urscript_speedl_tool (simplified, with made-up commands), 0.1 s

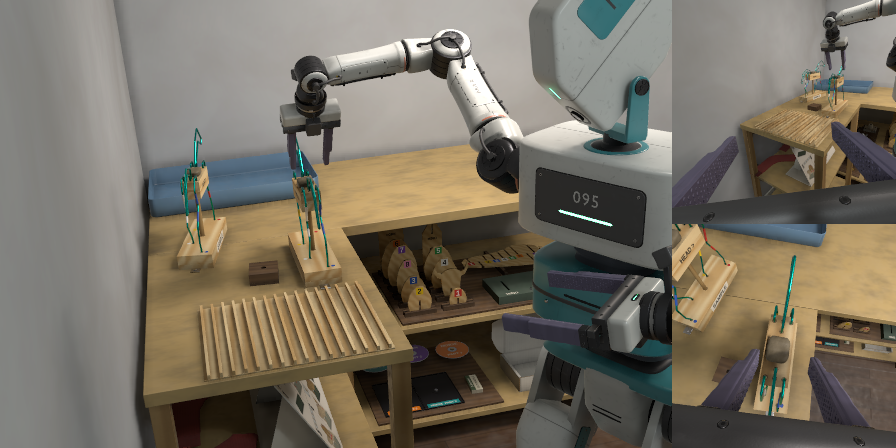R -101 539 1762, -10 87 48, 98 0 21, 67. L 254 551 1027, -74 15 65, 65 -8 76, 128. Base. Camera 1639, -3 37 93, 100 7 0

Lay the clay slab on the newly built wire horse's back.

right: speedl(in_tool([0.007, 0.145, -0.076, 0.00, 0.00, 0.00]), a=5)
right: rq_move(121)
left: speedl(in_tool([0.000, 0.000, 0.000, 0.00, 0.00, 0.00]), a=5)
left: rq_move(0)
set_base([0.000, 0.000, 0.00])
